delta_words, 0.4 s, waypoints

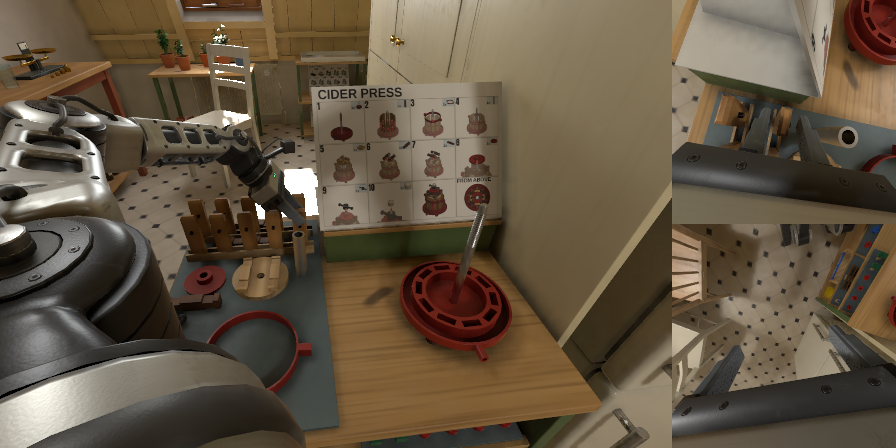R 433 113 -105, 0 100 0, -62 0 78, 110. L -85 416 596, 57 82 7, 12 0 -99, 34. Base. Head 52 37. Camera 536, 0 60 80, 100 0 0

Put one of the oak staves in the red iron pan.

R right 0 L up 2 tipaway 0 close 34 B500500500
